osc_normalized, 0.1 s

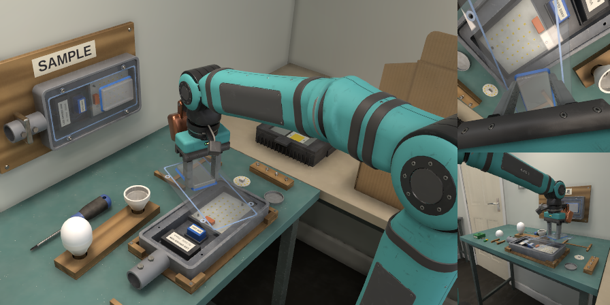R 538 47 82, 0 0 -100, -3 100 0, 55. Camera -264 468 751, 71 -43 -55, -49 -87 5

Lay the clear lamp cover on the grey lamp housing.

[-0.058, 0.001, -0.002, 0.000, -0.001, -0.219, 0.17]
